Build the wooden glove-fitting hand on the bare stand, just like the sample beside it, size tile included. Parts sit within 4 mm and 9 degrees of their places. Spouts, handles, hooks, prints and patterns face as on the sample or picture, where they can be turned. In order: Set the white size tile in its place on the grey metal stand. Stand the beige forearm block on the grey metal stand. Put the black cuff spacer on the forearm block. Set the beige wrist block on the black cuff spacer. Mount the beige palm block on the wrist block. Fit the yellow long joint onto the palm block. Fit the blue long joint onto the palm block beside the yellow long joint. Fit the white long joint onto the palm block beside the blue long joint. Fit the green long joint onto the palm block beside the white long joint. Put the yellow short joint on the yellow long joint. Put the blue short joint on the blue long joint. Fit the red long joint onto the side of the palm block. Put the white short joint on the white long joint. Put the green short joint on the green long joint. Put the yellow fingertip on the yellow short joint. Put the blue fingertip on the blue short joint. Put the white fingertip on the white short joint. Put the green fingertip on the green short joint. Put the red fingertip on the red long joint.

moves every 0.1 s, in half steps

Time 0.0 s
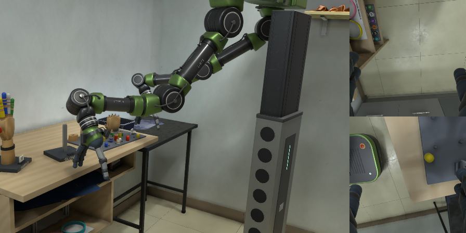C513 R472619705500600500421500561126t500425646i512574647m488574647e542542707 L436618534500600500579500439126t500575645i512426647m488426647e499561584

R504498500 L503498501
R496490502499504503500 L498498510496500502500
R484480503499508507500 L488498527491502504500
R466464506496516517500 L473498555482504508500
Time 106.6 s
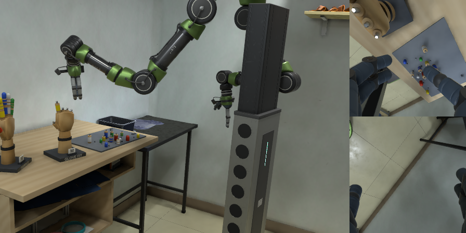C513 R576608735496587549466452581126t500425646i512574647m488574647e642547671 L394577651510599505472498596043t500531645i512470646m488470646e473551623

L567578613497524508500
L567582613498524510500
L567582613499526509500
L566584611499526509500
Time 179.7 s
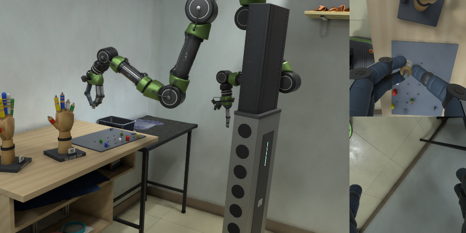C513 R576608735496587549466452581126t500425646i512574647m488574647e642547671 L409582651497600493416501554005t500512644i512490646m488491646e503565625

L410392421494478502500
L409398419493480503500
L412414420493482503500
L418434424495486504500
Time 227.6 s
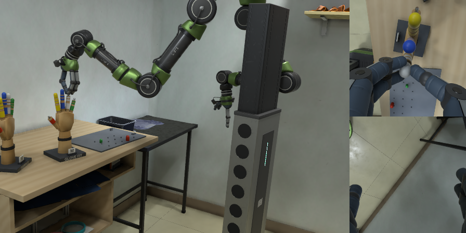C513 R576608735496587549466452581126t500425646i512574647m488574647e642547671 L388568632499599488417506556004t500511644i512490646m488489646e478555622

L501516497
L500522496
hold
Lt500492497m500509496
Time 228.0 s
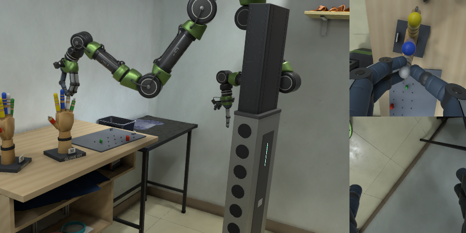C513 R576608735496587549466452581126t500425646i512574647m488574647e642547671 L387570631499599488417506556003t500510644i512490646m488489646e478555622

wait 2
L501508497t500494498i500505498m500506498
L502504499t500498500i500502500m500502500
L502502499t500501500i500499500m500499500
L502498499t500502500i500498500m500498500
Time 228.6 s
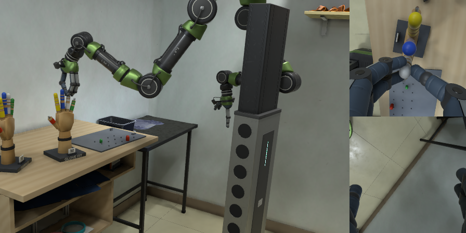C513 R576608735496587549466452581126t500425646i512574647m488574647e642547671 L388570631498599488417506556005t500511645i512490646m488489646e478555622

L503484501t500503500i500497500m500497500
L506468504t500504500i500495500m500496500
L513456514502502499500t500513500i500485500m500486500
L522458527502504499500t500513501i500486501
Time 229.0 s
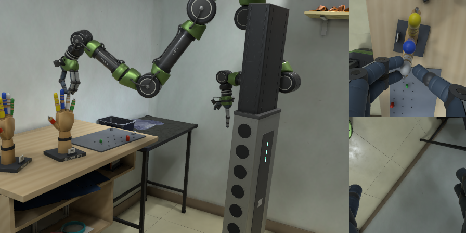C513 R576608735496587549466452581126t500425646i512574647m488574647e642547671 L388567632499599488417506556017t500518645i512483646m488483646e477554622

L535486548502510499500i500490501m500490501
L548520567504518498500
L556556581506524498500t500502500
L558580586506530498500
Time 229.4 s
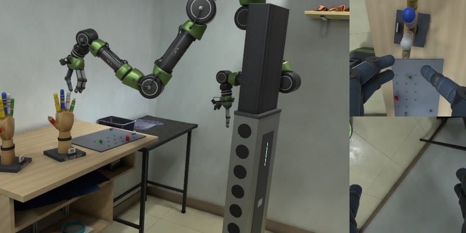C513 R576608735496587549466452581126t500425646i512574647m488574647e642547671 L394568641499599489422506562036t500527646i512474647m488474647e481556625

L557594584506532498500
L557602582508532499500
L555608579508532499500
L555610579507532497500
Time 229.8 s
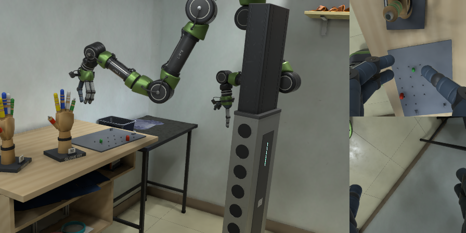C513 R576608735496587549466452581126t500425646i512574647m488574647e642547671 L401581652498600492432505573037t500528645i512474647m488474647e491561626

L552612576507532497500
L552614576507534497500
L548616573508534499500
L547618569508532499500
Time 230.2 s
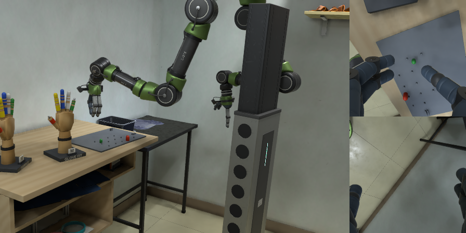C513 R576608735496587549466452581126t500425646i512574647m488574647e642547671 L409601665499600496447503585037t500528645i512474647m488474647e499564627

L543618560508530499500
L537614552506524498500
L528598536504518498500
L516578522
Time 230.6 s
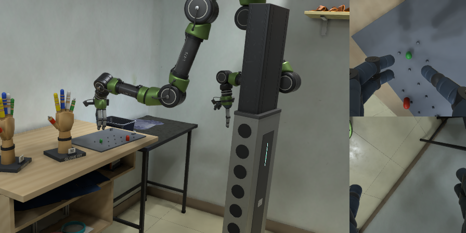C513 R576608735496587549466452581126t500425646i512574647m488574647e642547671 L415618674500600499460501592037t500528645i512474647m488474647e503565627

L508548509
hold
L503508501
hold
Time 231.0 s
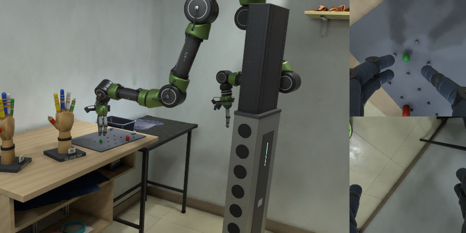C513 R576608735496587549466452581126t500425646i512574647m488574647e642547671 L416624675500600500462500592037t500528645i512474647m488474647e503565628

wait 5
L499498498
hold
hold
hold
L502510499t500496500i500504500m500505500
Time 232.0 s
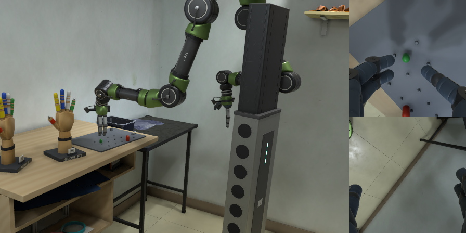C513 R576608735496587549466452581126t500425646i512574647m488574647e642547671 L416625675500600500462500592037t500528645i512474647m488474647e503565628

L502522499t500495500i500505500
L502536499t500495500i500505500m500506500
L502544499t500495500i500505500m500506500
L502544499t500495500i500505500m500505500
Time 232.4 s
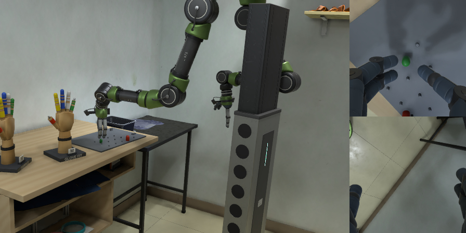C513 R576608735496587549466452581126t500425646i512574647m488574647e642547671 L416629675500600500462500592025t500522645i512479647m488480647e502565628

L502540499t500495500i500505500m500506500
L502530499t500495500i500505500m500506500
L502520499t500495500i500505500m500506500
Lt500495500i500505500m500506500
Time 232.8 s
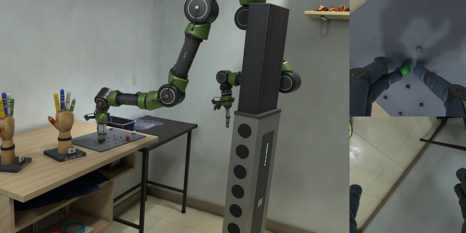C513 R576608735496587549466452581126t500425646i512574647m488574647e642547671 L416634675500600500462500592014t500517645i512484647m488486647e502564628

Lt500495500i500505500m500506500
Lt500495500i500505500m500506500
Lt500501500i500505500m500501499
Lt500501500i500503500
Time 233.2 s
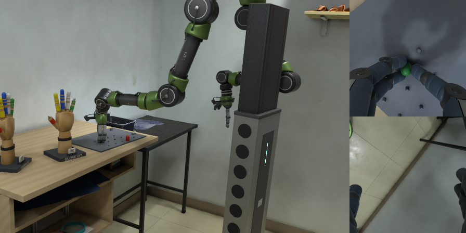C513 R576608735496587549466452581126t500425646i512574647m488574647e642547671 L416635675500600500462500592006t500513646i512490647m488490648e501564628

L502498499t500495498i500502499m500505498
L502484499t500491497i500503498m500507498
L501462497t500493498i500502499m500505499
L499430492499496503500i500503498m500505498
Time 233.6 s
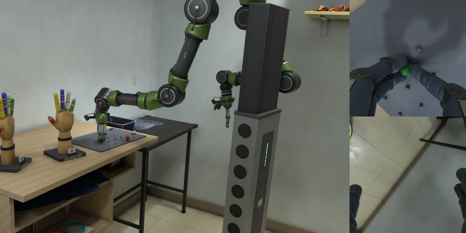C513 R576608735496587549466452581126t500425646i512574647m488574647e642547671 L416633675500600500462500592003t500511645i512490647m488492647e502564628

L493402483495490504500t500495498i500505498
L486380471492482508500
L478366459489476509500
L474362448486472513500t500494498m500505499
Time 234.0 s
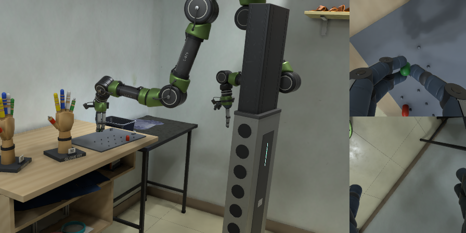C513 R576608735496587549466452581126t500425646i512574647m488574647e642547671 L414620673498600498457501590003t500511645i512490647m488492647e504565627

L469360442486470513500t500493497i500506497m500506498
L467362438484468513500
L464362435484468513500i500507497
L462366431484468513500t500493497
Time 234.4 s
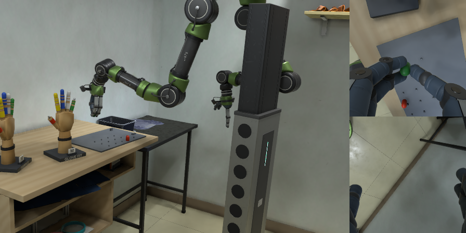C513 R576608735496587549466452581126t500425646i512574647m488574647e642547671 L409599664492599489443504582002t500510645i512490646m488492647e501564627

L461368428484468513500
L457370425484468513500
L457376423484468513500
L454392422485472511500
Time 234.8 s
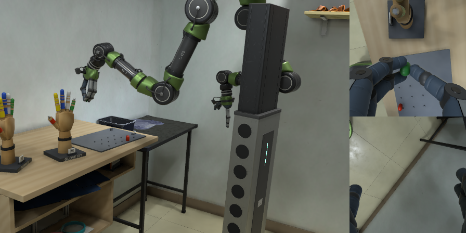C513 R576608735496587549466452581126t500425646i512574647m488574647e642547671 L401577651487597479428506570002t500510645i512490646m488492647e494562628

L457418425488478507500t500494498i500506498
L465460437492486506500t500496498i500505498m500504498
L473494453
L486510471
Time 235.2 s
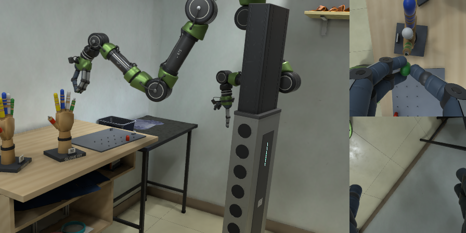C513 R576608735496587549466452581126t500425646i512574647m488574647e642547671 L395567642486595473422506562002t500511645i512490646m488492647e487559628

hold
L500504496
hold
hold
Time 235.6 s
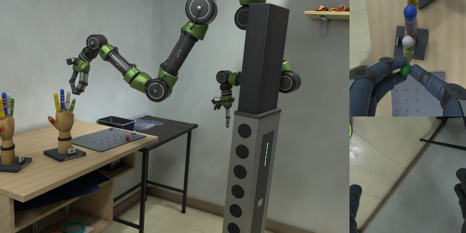C513 R576608735496587549466452581126t500425646i512574647m488574647e642547671 L394569639486595472422506562002t500511645i512490646m488492647e488559627

hold
L501506497502500499500
L500514496
L500520494504500498500
L500520494
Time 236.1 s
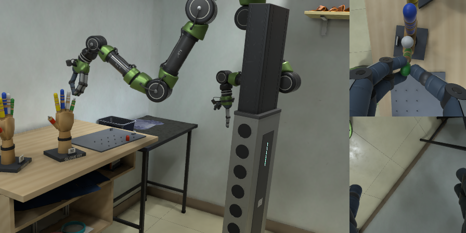C513 R576608735496587549466452581126t500425646i512574647m488574647e642547671 L394571639486595473422506562002t500511645i512490646m488492647e488560627

L500516494
L500512496
L500512496
L501512497
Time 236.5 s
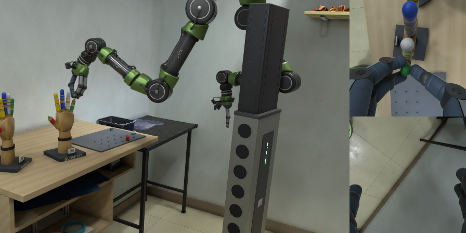C513 R576608735496587549466452581126t500425646i512574647m488574647e642547671 L393573638486595473422506562002t500511645i512490646m488492647e489560626

hold
hold
hold
hold
L501504497
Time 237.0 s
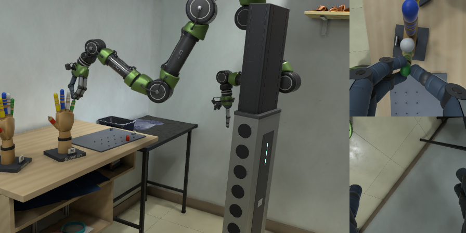C513 R576608735496587549466452581126t500425646i512574647m488574647e642547671 L393574638486595473422506562002t500511645i512490646m488493646e489560626

L500508496
L500516494
L497520493
L497518493t500493498i500506498m500505499
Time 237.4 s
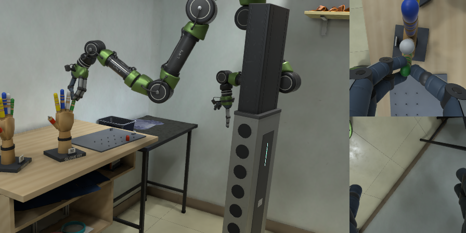C513 R576608735496587549466452581126t500425646i512574647m488574647e642547671 L393576638486595473422506562002t500510645i512491646m488493646e490560626

hold
Li500506498m500504499
L500510496
L500510496500500500500
hold
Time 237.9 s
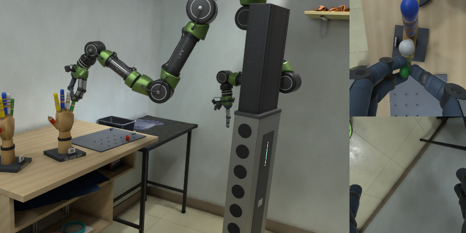C513 R576608735496587549466452581126t500425646i512574647m488574647e642547671 L393576638486595473422506562000t500510645i512491646m488494646e490560626

Lt500495498i500505498m500503499
L500506496t500498500i500502500m500501500
L501504497t500501500i500499500m500499500
L499502498t500502500i500498500m500497500
L500496500t500503500i500496500m500496500
L504482505t500504499i500495500m500495500
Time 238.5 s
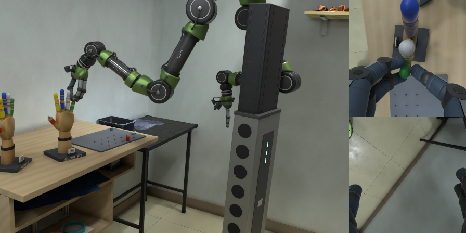C513 R576608735496587549466452581126t500425646i512574647m488574647e642547671 L393577638486595473422506562006t500513645i512488646m488492646e490561626

L511466511t500513500i500486500m500482500
L529456527500506500500t500517500i500478500m500474500
L547458543500516500500t500514501i500483500m500479500
L563476556501530502500i500493500m500491500
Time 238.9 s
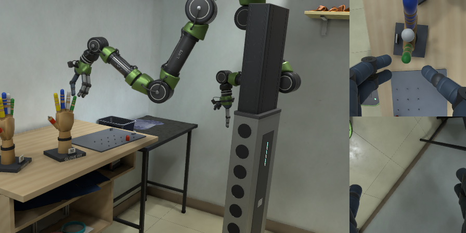C513 R576608735496587549466452581126t500425646i512574647m488574647e642547671 L396571642485595474424506565044t500529645i512468646m488469646e490560627

L570500564501540502500
L573520565503548501500i500502501m500502501
L570534564503552501500
L569542560503554501500
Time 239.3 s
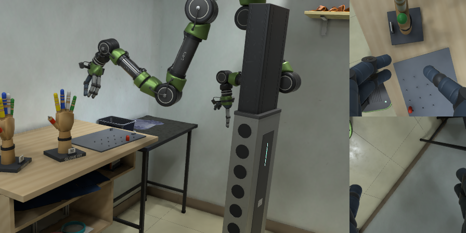C513 R576608735496587549466452581126t500425646i512574647m488574647e642547671 L407574652478595479442505582044t500531646i512470647m488470647e498564627

L565546557503554503500
L565548557503554503500
L565550555503554501500
L563552556503556501500
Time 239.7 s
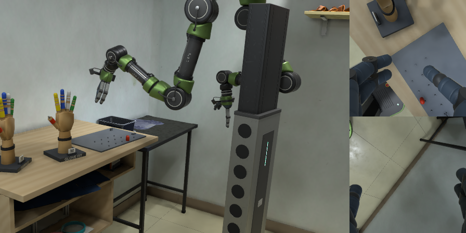C513 R576608735496587549466452581126t500425646i512574647m488574647e642547671 L416581661472595487468503595044t500531646i512470647m488470647e509566625

L562554554503556501500
L561556552503556501500
L561558552503554501500
L559558553503554501500
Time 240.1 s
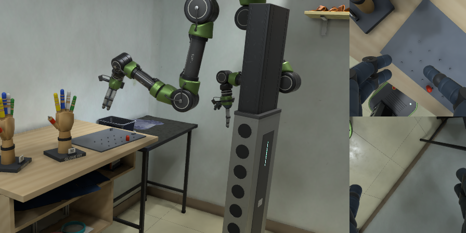C513 R576608735496587549466452581126t500425646i512574647m488574647e642547671 L425590669469595497497502600044t500531646i512470647m488470647e516568622

L559558553503554501500
L559560551504554500500
L559560551504554500500
L558562549504556500500
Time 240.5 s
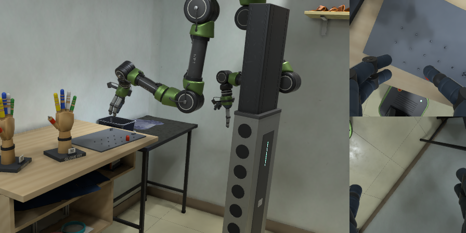C513 R576608735496587549466452581126t500425646i512574647m488574647e642547671 L434599677469595507525501597044t500531646i512470647m488470647e522568621

L556564550503556501500
L553566549503556503500
L553568547503554503500
L552576545503552501500
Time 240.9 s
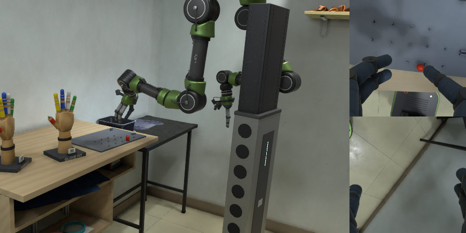C513 R576608735496587549466452581126t500425646i512574647m488574647e642547671 L442609685471594517552500585044t500531646i512470647m488470647e524568620

L551582544503546501500
L539580536502534499500
L527570523502522499500
L514548512
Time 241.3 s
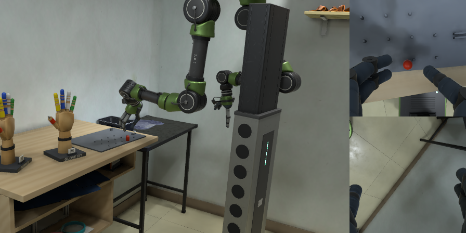C513 R576608735496587549466452581126t500425646i512574647m488574647e642547671 L448621691475594523567500574044t500531646i512470647m488470647e524568620

hold
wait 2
L502500499
hold
L502502499t500496500i500505500m500505500
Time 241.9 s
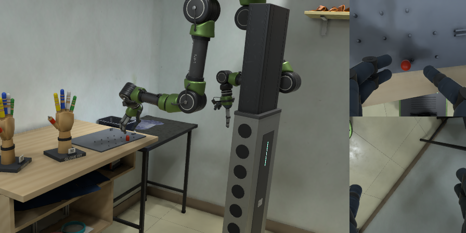C513 R576608735496587549466452581126t500425646i512574647m488574647e642547671 L449624691475594523568499574044t500531646i512470647m488470647e524568620

L502510499t500495500i500506500m500506500
L502522499t500495500i500506500m500506500
L502536499t500495500i500506500m500506500
L500544500501500502500t500495500i500506500m500506500
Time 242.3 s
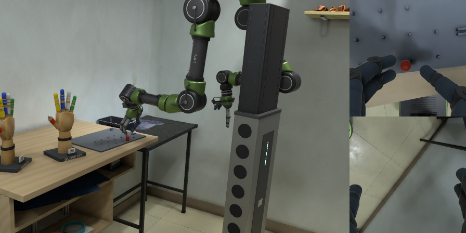C513 R576608735496587549466452581126t500425646i512574647m488574647e642547671 L449626691476594523568499574031t500525646i512477647m488477647e524568620

L500544500t500495500i500506500m500506500
L502540499t500495500i500506500m500506500
L502528499t500495500i500506500m500506500
L502520499t500495500i500506500m500506500
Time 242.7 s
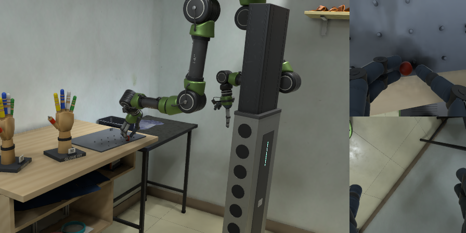C513 R576608735496587549466452581126t500425646i512574647m488574647e642547671 L449633691475594524568500574018t500519646i512484647m488484647e524568620

L500510500t500495500i500506500m500506500
Lt500495500i500506500m500506500
Lt500497499i500503499m500503499
Lt500492496i500506497m500506497
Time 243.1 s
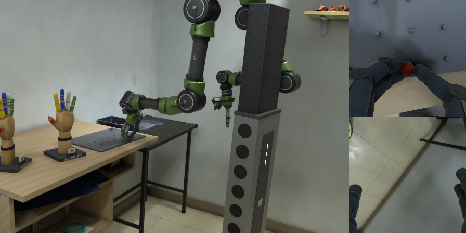C513 R576608735496587549466452581126t500425646i512574647m488574647e642547671 L449634691475594524568500574011t500516646i512488648m488488648e523568620

Lt500487494i500510495m500509495
L502498499t500486494i500511495m500510495
L502484499m500510496
L501466497
